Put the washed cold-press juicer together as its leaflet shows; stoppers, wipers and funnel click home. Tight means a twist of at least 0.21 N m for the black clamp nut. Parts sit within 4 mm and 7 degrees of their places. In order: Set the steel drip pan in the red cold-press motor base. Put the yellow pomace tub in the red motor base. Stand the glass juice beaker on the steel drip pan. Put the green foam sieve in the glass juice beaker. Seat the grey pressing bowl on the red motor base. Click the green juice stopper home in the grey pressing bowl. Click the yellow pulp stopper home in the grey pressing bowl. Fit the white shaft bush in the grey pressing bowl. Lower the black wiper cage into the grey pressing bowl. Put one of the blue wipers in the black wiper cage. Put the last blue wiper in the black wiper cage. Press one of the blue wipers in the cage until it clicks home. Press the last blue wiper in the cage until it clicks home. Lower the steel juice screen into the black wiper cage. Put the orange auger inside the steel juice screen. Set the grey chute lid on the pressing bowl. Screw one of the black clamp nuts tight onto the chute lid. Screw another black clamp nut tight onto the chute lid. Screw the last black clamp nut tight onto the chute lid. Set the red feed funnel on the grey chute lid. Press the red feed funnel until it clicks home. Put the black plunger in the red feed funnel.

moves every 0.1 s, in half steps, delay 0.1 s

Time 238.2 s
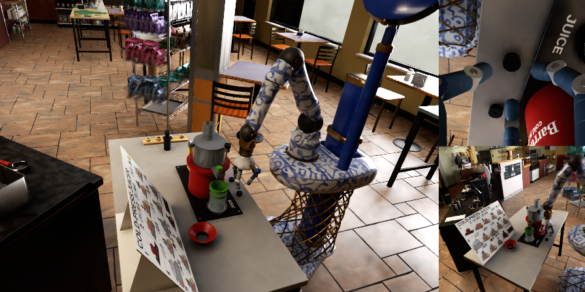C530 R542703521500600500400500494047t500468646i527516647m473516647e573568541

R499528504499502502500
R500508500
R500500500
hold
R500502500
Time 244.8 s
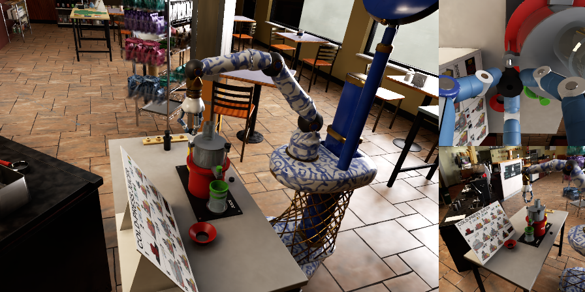C530 R485641522500600500599500488020t500480646i515508645m486508646e561574553

R500518500
hold
hold
hold
R503510500499498502500
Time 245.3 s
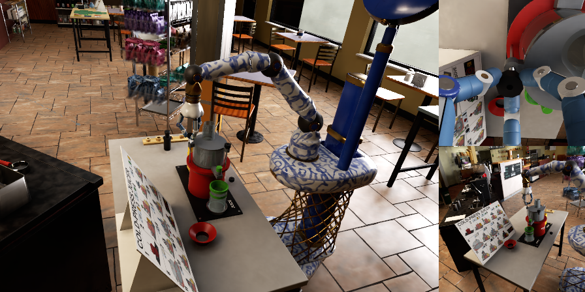C530 R484645522499600500599501489020t500480646i515508645m486508646e560575553

R504520501500498503500
R503522500i478483485
R501520498
R500514500
hold
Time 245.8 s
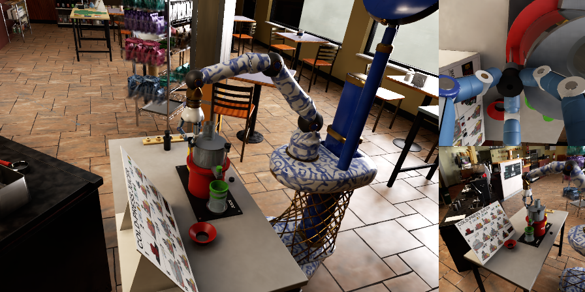C530 R485650522498600500599502490020t500480646i515508646m486508646e560575554

hold
R499500502500546500500
R499500502498590499500
R499502502497604500500
R500502503499606502500
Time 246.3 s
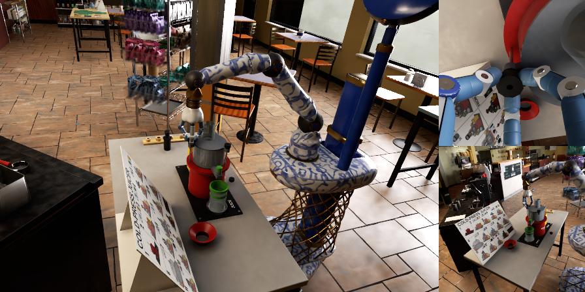C530 R485650522498600500586502449020t500480646i515508646m486508646e561575552

R500500503500608500500m522483484
R500500503498606499500
R502502504498606499500
R502502504498606499500
R502502504498606499500
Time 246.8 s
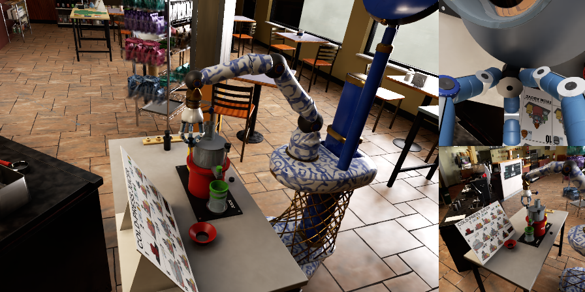C530 R484650522498600500503500400020t500480646i514508646m485508646e562574547

R504502505500606500500
R505502504500606500500
R505502504498606499500
R505502504498606499500
R506502502498606499500
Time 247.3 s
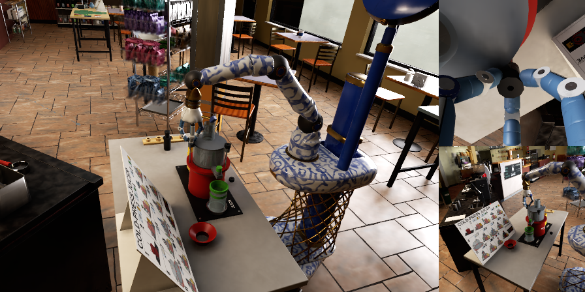C530 R484650522497600500417498444020t500481645i514509646m486509646e563574543

R506502502498606499500
R507502500498608499500
R506502499500606500500
R506502499498606499500
R506502499498606499500
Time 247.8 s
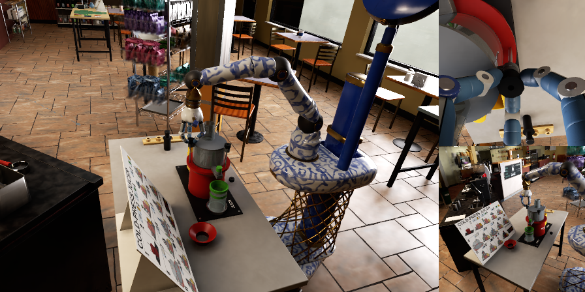C530 R484650523497600500408497540020t500481645i515509646m486509646e564575538

R506502499498606499500
R505502496498606499500
R505502496498606499500
R504502495500606500500
R502502497500606500500
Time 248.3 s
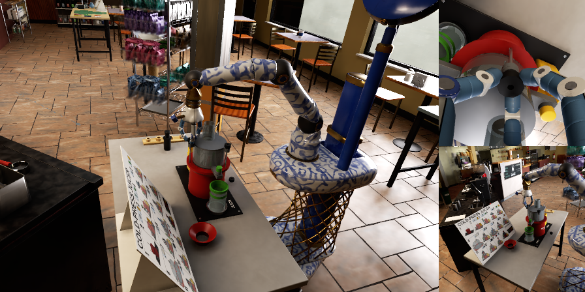C530 R484650523498600500485500599020t500480646i515509646m486509646e565576533

R502502497497606500500
R502502497497606500500
R501502496498606499500
R500502497500598500500
R500502497500560500500
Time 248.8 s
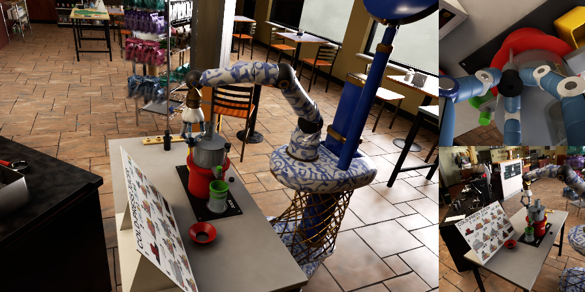C530 R485650523498600500580502559020t500480646i515508646m486509646e567578527

R498502499500520500500i477483483m521482483
hold
hold
Rt500511495i488491493m511490493
R498500499500488500500t500501500i500500501m500500501e498504496
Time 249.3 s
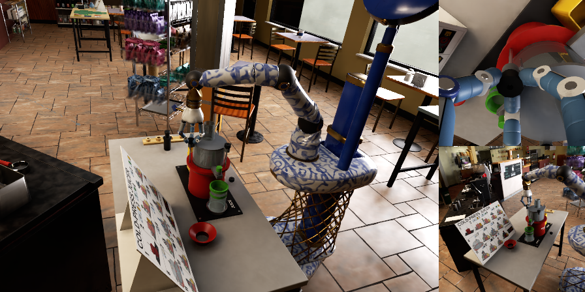C530 R485650522498600501586502552020t500480646i515508646m486508646e566579526

R496500499503450492500t500499500i501500500m499501500
R492500497507412487500t500499500i501500500m499501500
R494500498505394489500t500498499i502500499m499501499
R498498499497392493500t500497500i502500499m500501499
R499498502495392494500t500499500
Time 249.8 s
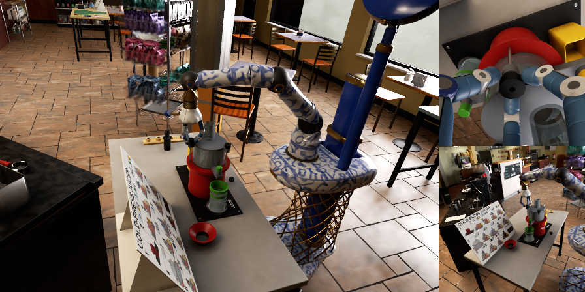C530 R484650522503600505526495596027t500477646i518510646m482510647e562581529

R499500502495394496500t500501500
R500500500495394496500m501500499
R500498500495394494500
R500500500495392494500
R500500500495392494500
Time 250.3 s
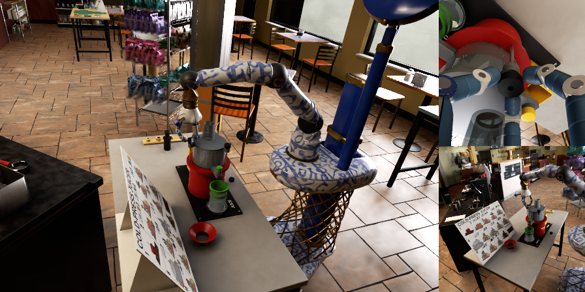C530 R484650522504600505431499573027t500478646i519511646m482511646e561580534

R500498500496394495500
R500500500495394496500t500499500i502501500m497501500
R500500500494394495500
R500500500495394494500
R500500500495394494500t500499501m499501501
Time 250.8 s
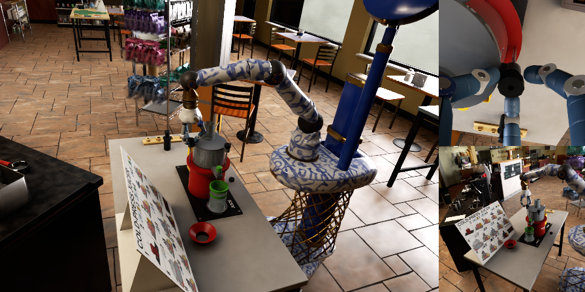C530 R484650522504600505402504481031t500477646i521511646m480512646e560579539

R500500500495392494500m499500501
R500498500495394496500m499500501
R500500500495394496500i500501500
R502500501495394494500
R500500500495394494500
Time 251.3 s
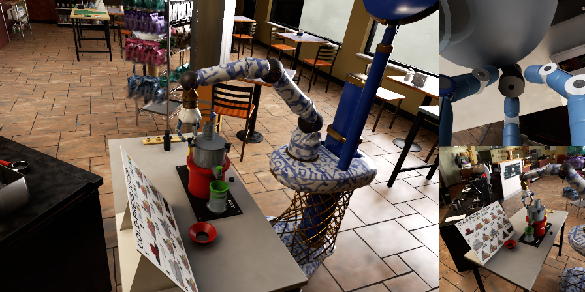C530 R484650522504600505456506410032t500476647i521512646m479512647e559578543

R500500500494394495500e497498510
R500500500494392495500
R500500500495392496500
R500500500495394496500
R502498501494394495500
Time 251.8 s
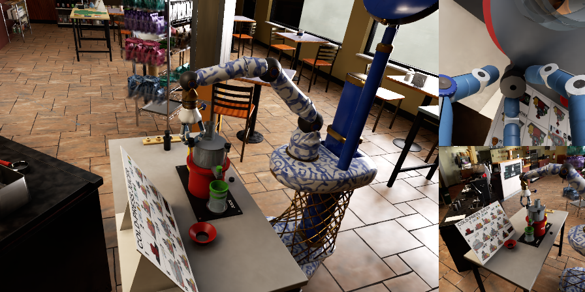C530 R484650522504600504554502416032t500476647i521512646m479512647e557578547

R502500501495394496500
R500500500493394503500
R500498500490400507500
R502498501491438506500
hold
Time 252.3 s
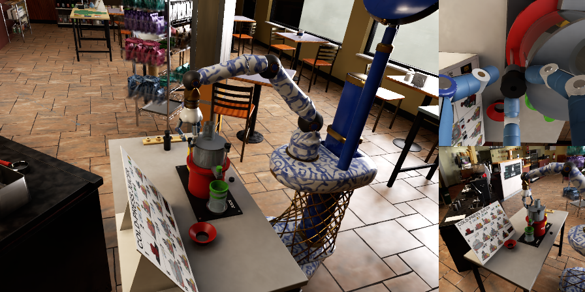C530 R484650523499600500600501497032t500476647i521512646m479512647e558576554

R501500498499498502500t500499500
hold
hold
R499500502500502500500t500503500i498499500m503499500
R499500502500504500500t500505500i497498500m505498500
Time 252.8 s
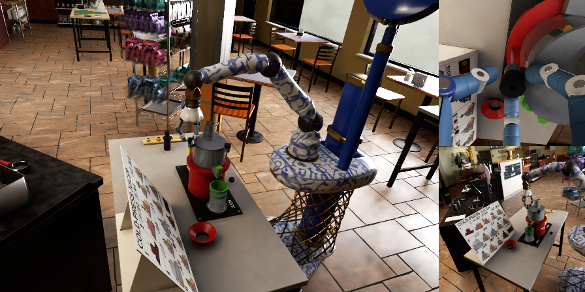C530 R484650522499600500600501498033t500475647i521512646m479512647e559576555

R500500500500504500500t500505500i497498500m505497500
R500500500500506500500t500505500i496498500m505497500
R500500500500508500500t500505500i501500500m500499500
R500498500500514500500t500503500i501500500
R500500500500550500500t500505497i494496497m508495496
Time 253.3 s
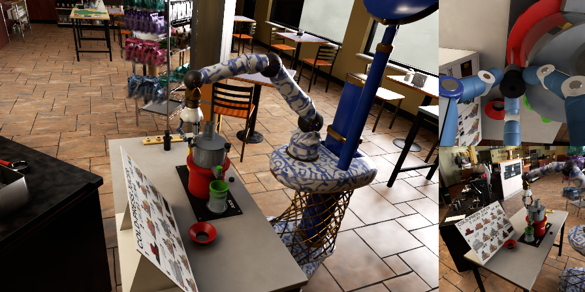C530 R484650522499600500599501490025t500482647i519511647m482511647e559576554

R500500500500586500500t500509495i487493494m515491492
R500500500500602500500t500513493i483490491m519489489
R502498501500606500500i483492492m517490491
R502498501498608499500m516491492
R502498501498606499500
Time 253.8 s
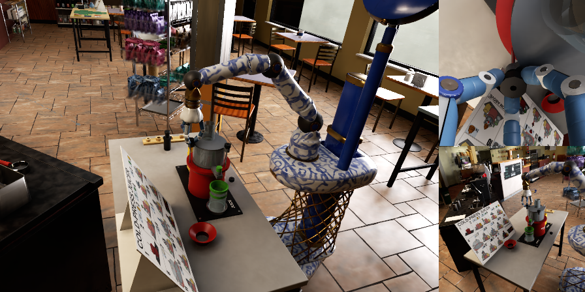C530 R484650522499600500560501420021t500483646i518509646m485509646e560575551

R501498498500606500500
R501498498501606498500
R501498498500606500500
R501498498500606500500
R501498498500606500500
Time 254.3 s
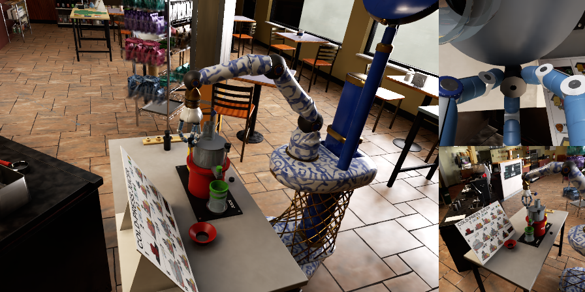C530 R484650523499600500465500406021t500482646i518509646m485509646e561575546

R500498497500606500500
R500498497500608500500
R500498497498606499500
R500498497500606500500
R500498497500606500500
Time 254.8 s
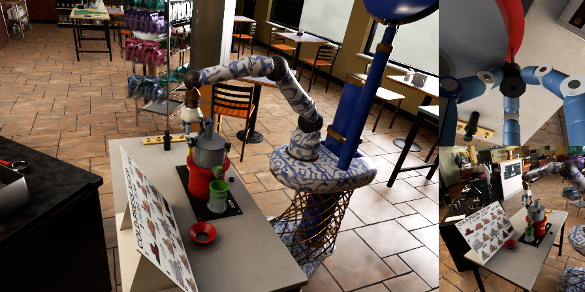C530 R484650523500600500402499480021t500482646i518509646m485508646e562575541

R497498498499606502500
R497498498499606502500
R497498498500606500500
R497498498500606500500
R497498498500606500500
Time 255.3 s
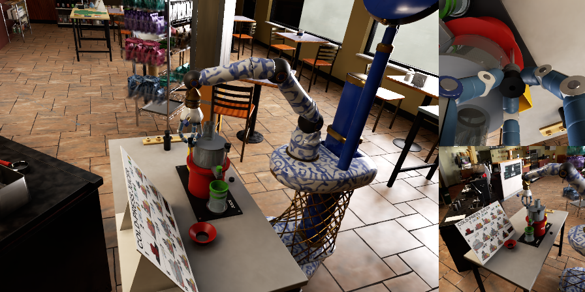C530 R484650523500600500431500572021t500482646i517509646m484508647e564576536

R496498499500606500500e504510474
R497500500502606501500
R497498500502606501500
R497498500499606502500
R496500502499606502500
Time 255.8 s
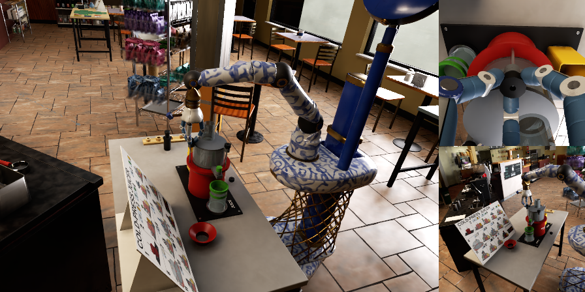C530 R484650522499600500525500597021t500482646i517509646m484508647e565578530

R496498502500606500500
R496498502501600498500
R499500502502562501500
R499498502502522501500
hold
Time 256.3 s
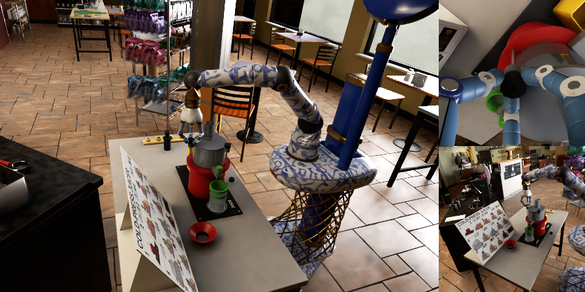C530 R484650522499600500586501551021t500483646i517510646m484509647e565580525

hold
R498498503500496500500t500509496i488494494m513494493
R498498503500488500500t500503499i496498498m505498498
R499498504504452495500t500499500i501500500m499500500
R498498506507412487500t500499500i501500500
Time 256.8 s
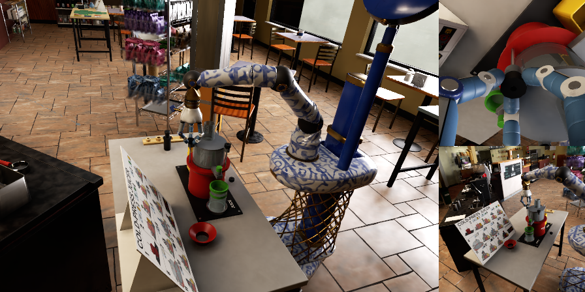C530 R484650522500600500581500558023t500482646i517511646m482509647e565580526

R496498505503394490500t500499500i502500500m500502500
R499500502497392493500t500498499i503501500m500502499
R502500501496392495500t500497499i503502500m499502499
R502500501494392495500t500498499i502501500m498502499
R502500501494392495500
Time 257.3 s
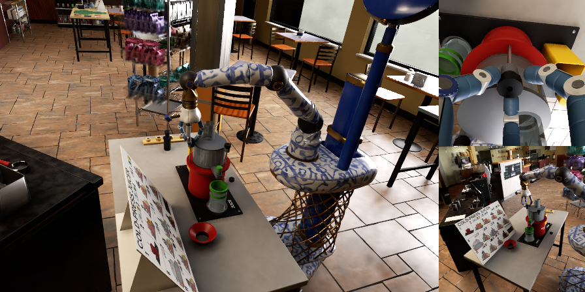C530 R484650523504600505496495600030t500478646i520512646m480511647e561581530

R500498500494392495500t500499500
R500500500494394495500
R499500502494394495500
R500498500495394496500
R500498500495394496500
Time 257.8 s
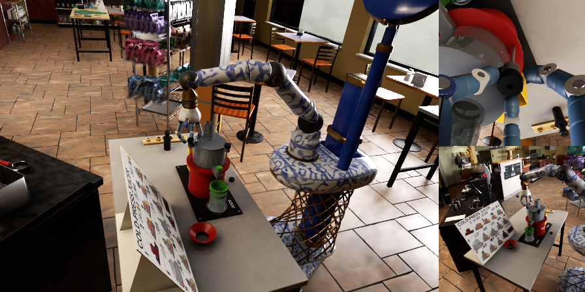C530 R484650523504600504413502549032t500476646i521512646m478512647e560579536

R502500501495392494500
R500500500495392494500
R500500500494394495500t500499500
R500500500494394495500
R500500500495394496500
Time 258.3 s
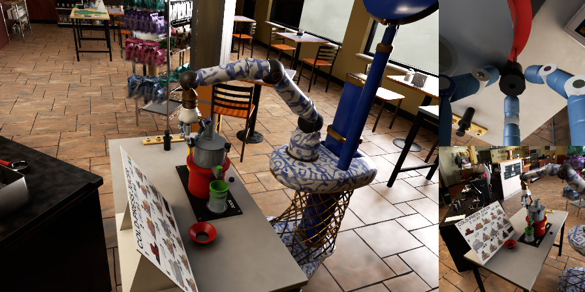C530 R484650523504600504413506451033t500476646i521512646m478512647e559579541

R500500500495394496500
R500498500494394495500e497500510
R500498500495394494500
R501500498496394495500
R502500501495394496500
